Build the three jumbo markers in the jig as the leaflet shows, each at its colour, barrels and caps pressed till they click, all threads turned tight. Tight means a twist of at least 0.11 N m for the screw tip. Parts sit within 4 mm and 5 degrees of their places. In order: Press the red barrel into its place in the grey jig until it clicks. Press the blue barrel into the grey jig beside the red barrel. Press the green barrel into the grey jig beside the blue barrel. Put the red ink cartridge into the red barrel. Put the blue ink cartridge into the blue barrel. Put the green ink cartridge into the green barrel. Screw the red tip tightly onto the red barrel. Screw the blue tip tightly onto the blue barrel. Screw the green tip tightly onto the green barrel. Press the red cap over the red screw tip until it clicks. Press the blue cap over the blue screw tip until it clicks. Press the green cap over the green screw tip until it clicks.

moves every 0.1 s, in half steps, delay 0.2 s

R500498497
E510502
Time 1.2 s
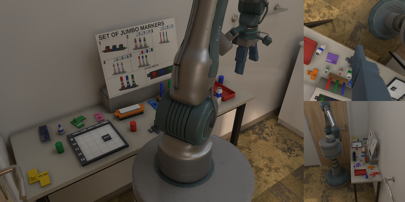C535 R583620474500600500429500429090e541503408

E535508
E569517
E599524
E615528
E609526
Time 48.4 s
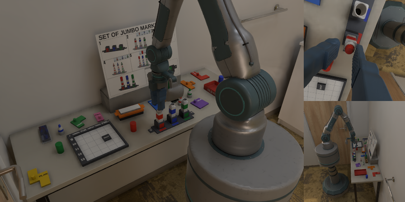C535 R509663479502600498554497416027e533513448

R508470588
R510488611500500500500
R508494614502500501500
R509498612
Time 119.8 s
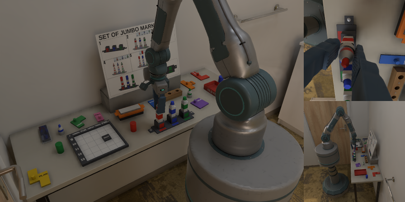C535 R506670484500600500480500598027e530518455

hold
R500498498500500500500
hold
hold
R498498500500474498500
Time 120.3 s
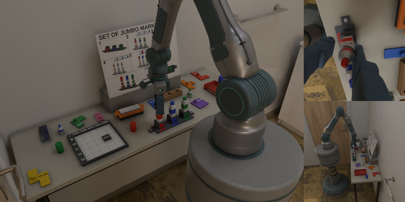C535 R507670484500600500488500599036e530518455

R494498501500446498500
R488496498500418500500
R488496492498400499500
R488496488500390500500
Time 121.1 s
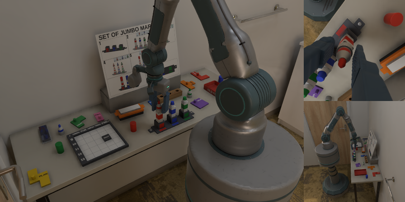C535 R503670482501600500403501523036e527519453

R504498481500384502500
R505498482500384502500
R509498484500382500500
R512498486500382500500
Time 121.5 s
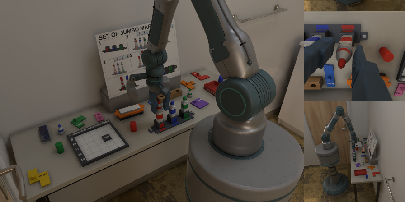C535 R503670479500600500412500453036e528518451

R515498489500384500500
R518498491500384500500
R518496495500384500500
R518496499500384500500
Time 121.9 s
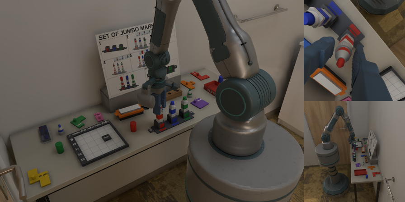C535 R506670476500600500474500403036e529517451

R518498503500384500500
R518500505500382500500
R516498508500382500500
R514498511500384500500
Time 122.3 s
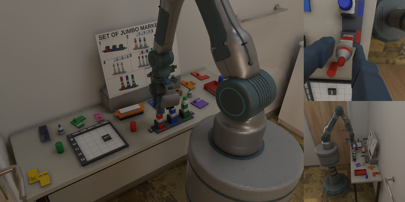C535 R509670477499600499553500415036e531516452

R510498512500386500500
R506498513500392500500
R503498512501402502500
R500498510502424502500
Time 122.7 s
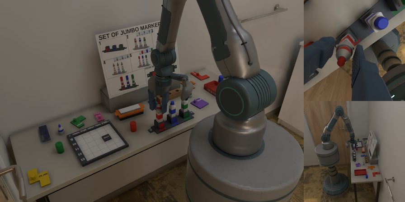C535 R511670480500600498598500479036e532517453

R496498506502446500484
R496496502502472500500
R498498498500490500500
R500498498
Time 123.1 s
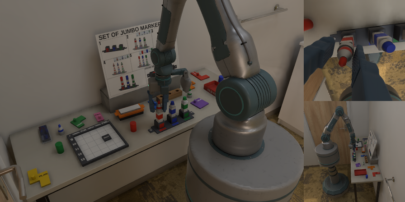C535 R510670481500600499598501520033e532517454

R500498498
hold
hold
R500498498500500500490
hold
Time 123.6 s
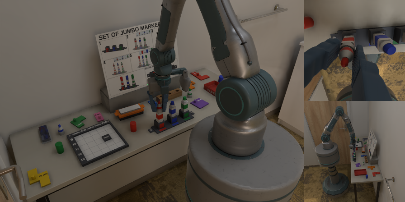C535 R510670481500600499598500520026e532517454

hold
hold
hold
R501498494500526500500
R500498492500556500500
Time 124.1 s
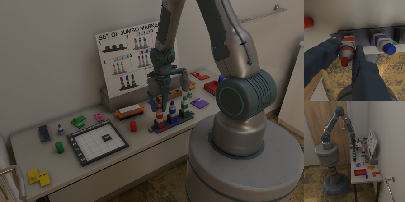C535 R510670481500600499598500520026e532517454

R500500488500586500500
R498500486500604500500
R494500485500616500500
R491500486500620500500
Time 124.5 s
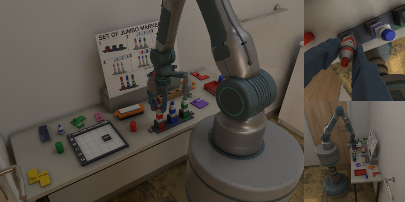C535 R510670480499600499595500467026e531517453

R488500488500622500500
R488500490499622501500
R487500494499622502500
R486500497497622501500
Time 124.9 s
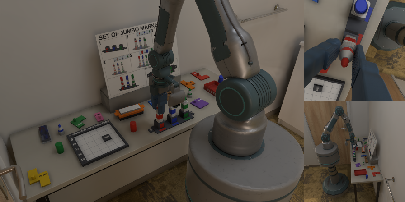C535 R508670478500600500538500407026e530517452

R486500500498622500500
R486500501500622500500
R488500503501622502500
R490500507501622502500
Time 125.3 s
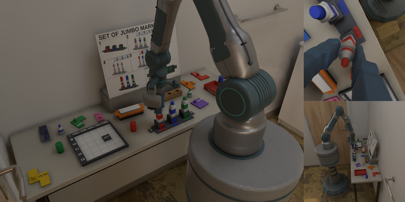C535 R505670478501600500455500411026e528517451

R492500509498622501500
R494500511499622502500
R496500512500622500500
R501500513500622500500
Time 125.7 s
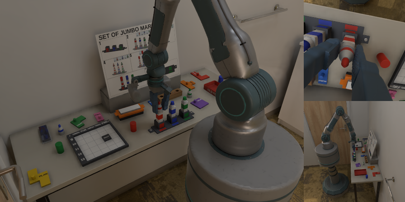C535 R504670480501600500403501476026e528518452

R504500512500622500500
R506500511500620500500
R508500508502610499500
R509500506502596499500
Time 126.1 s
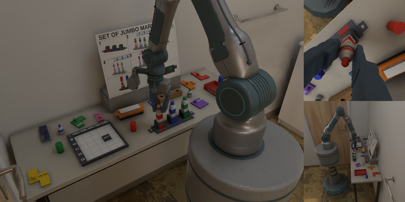C535 R504670483501600499418501557026e528519454

R509500503500578500500
R507500500500564500500
R507500499500552500500
R504500500500542500500
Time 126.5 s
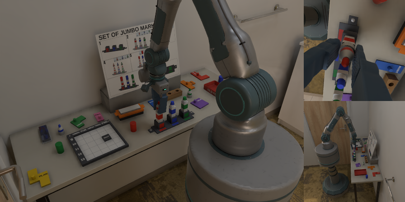C535 R506670484500600500465500594027e529519455

R504500499498528499500
R502498499500516500500
R502498498500510500500
R502498498500510500500
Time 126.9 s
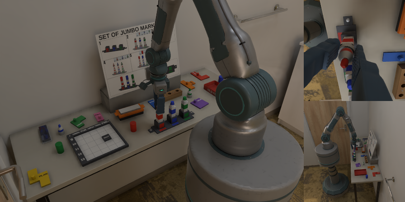C535 R506670484500600499481501598027e530519455

R502498498500510500500
R502498498500508500500
hold
hold
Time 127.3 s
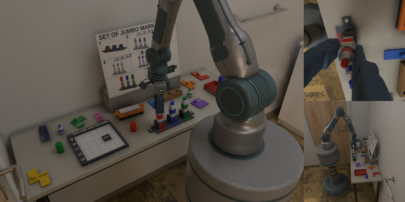C535 R507670484500600500487500599027e530519455

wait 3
R502500500
hold
hold
R500498498500500500500
hold
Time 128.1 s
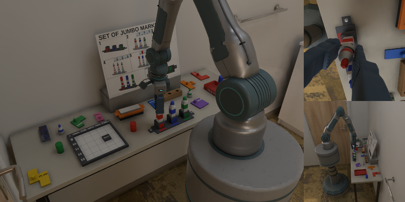C535 R507670484500600499487501599027e530519455

hold
hold
R500498498500500500510
R502498498500502500509
hold
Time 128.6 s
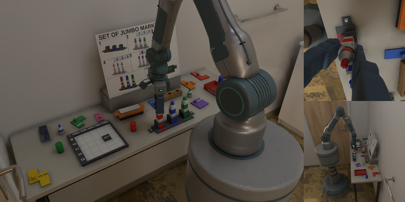C535 R507670484500600499487501599028e530519455

hold
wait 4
R500490502
R500476504
R500450504
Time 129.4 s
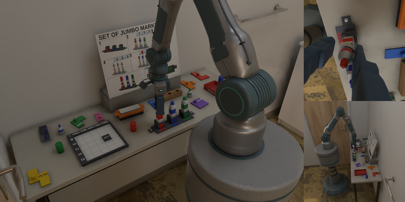C535 R507670484500600499488501599036e530518455

R494432499500496498504
R466434494500476498500
R431452487500452500500
R405480483500436500500
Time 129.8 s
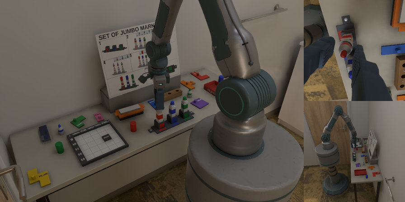C535 R506660485500600500486500599039e534513447

R395502481500430500500
R393514481500426500500
R393514482499424502500
R393514481499426502500
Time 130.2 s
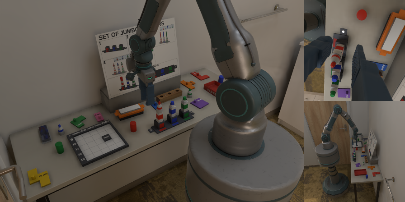C535 R487657482501600500445501583040e524516445

R393514480500426503500
R393514482500426503500
R392514481499426503500
R394514483499426503500
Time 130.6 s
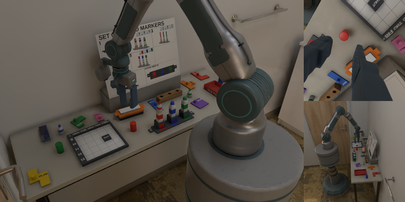C535 R465660478501600500410501544040e512523444

R394514483499426502500
R393514484500426502500
R394514482500426502500
R393514482500426502500
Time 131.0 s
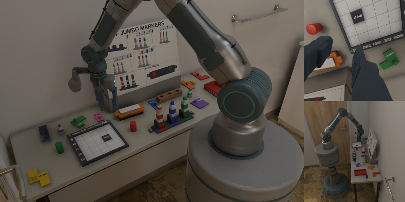C535 R440664474501600500401501486040e500533442

R395512484499426502500
R394512484499426502500
R396512483501426503500
R397514483500426503500
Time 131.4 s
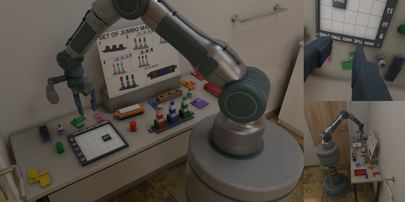C535 R421667471501600501417501444040e488546440

R400516484500430503500
R420528488500444503500
R447538492499462503500
R476534496499480503500
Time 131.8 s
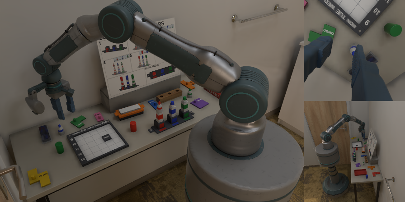C535 R399670468501600501455501411040e478564438

R493522498
R503510501
hold
hold
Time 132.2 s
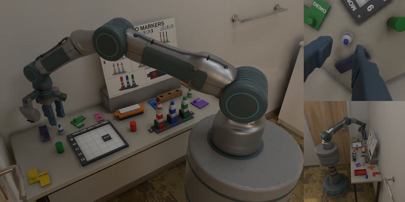C535 R394677467500600500467500406040e476570438

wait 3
R504496501
R504494501
hold
hold
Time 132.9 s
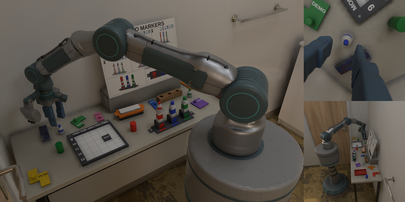C535 R394677467499600500467500406040e476570439

hold
R508508497499500498500
R511520496
R510538498
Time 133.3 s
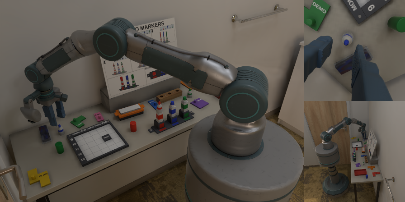C535 R395677467500600500466500406040e476570439

R507548502
R506556504500500500500
R506552504
R505536502
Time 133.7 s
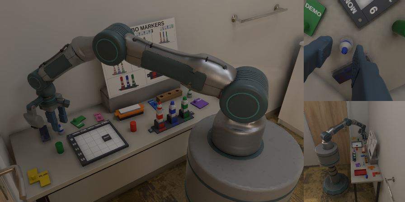C535 R396687467501600500467500406040e474576439

R505520502
R503506501
hold
R502496499
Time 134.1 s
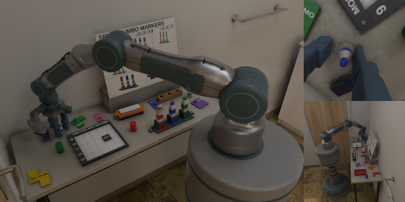C535 R396693468501600500467500406040e473581440

R504496499500500500482
R504498499
hold
hold
hold
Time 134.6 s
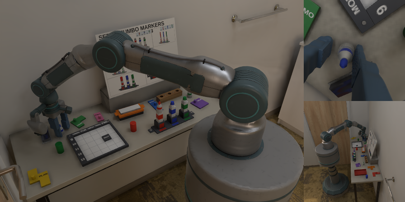C535 R396693468501600500467500406027e473581440

hold
R503496501500500500493
R503496501500500500504
hold
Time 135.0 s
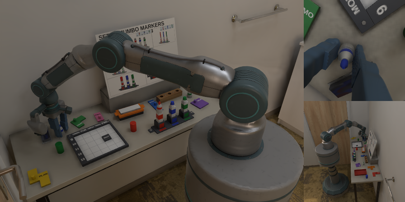C535 R396693468501600500467500406027e473581440

hold
R504496499
hold
hold
hold
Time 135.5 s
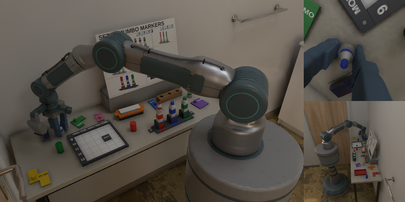C535 R396693468501600500467500406027e473581440

R502484499
R504468499
R509438501500496500500
R522420503500492500500
R548414509500482500500
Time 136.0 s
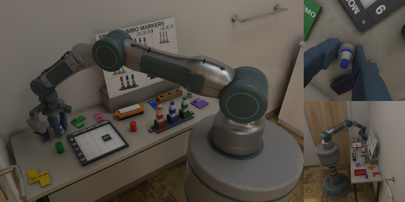C535 R396689468501600500467500406027e474576440

R576426513500470500500
R596446516499460498500
R606462517498456498500
R608476517498456498500
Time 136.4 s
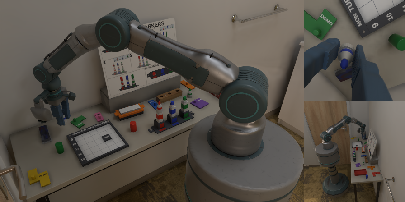C535 R407674470500600501482501402027e483555440

R607476519500456498500
R608476519500456498500
R609476518500456498500
R608478519498456498500
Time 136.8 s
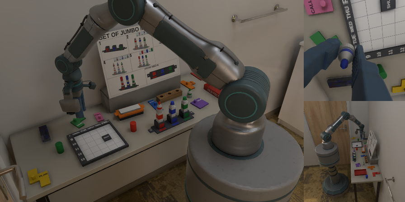C535 R428669473500600500513500401027e494540443

R607478519500454498500
R607476519501454498500
R608476518501456498500
R609476517498456499500
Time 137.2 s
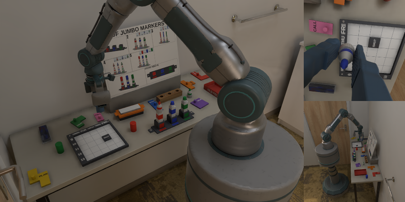C535 R449665477500600500544500410027e505529445

R608478517498456499500
R607476518500456497500
R607476518500456497500
R607476519501456499500
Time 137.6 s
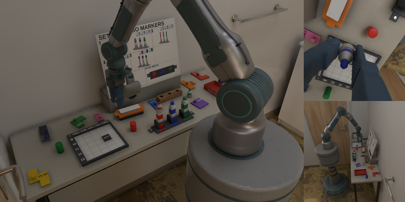C535 R470661481500600499570500428027e518520446

R608478518502456499500
R607478518502456499500
R606476519499454498500
R607476519499454498500
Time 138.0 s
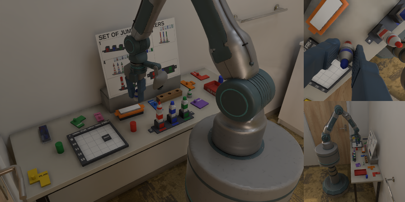C535 R492657485500600500588500453027e531513446

R606480519501456497500
R605492517501456498500
R598506516502460498500
R570532513500470498500
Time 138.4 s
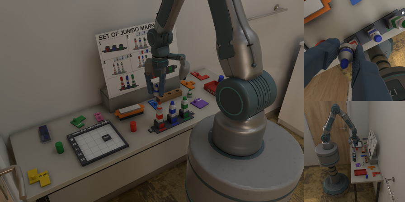C535 R513653489499600499599500483027e543509445

R540550505500484498500
R514548502
R504528500
R500510498502500500500
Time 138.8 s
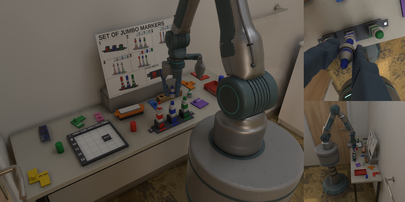C535 R526660491500600499600500501027e545512453

hold
hold
hold
hold
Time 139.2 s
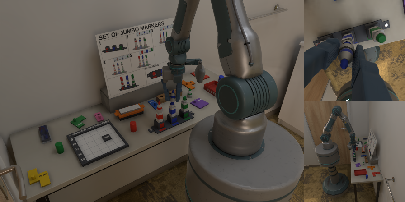C535 R526663491500600499600500501027e544513454

hold
R498498496
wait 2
R500498498
hold
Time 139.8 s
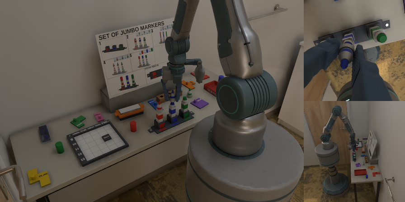C535 R525663491500600499600500501027e544513454

hold
R500500498
R500506498
R500508500
R500510500
R502508498
R502508496
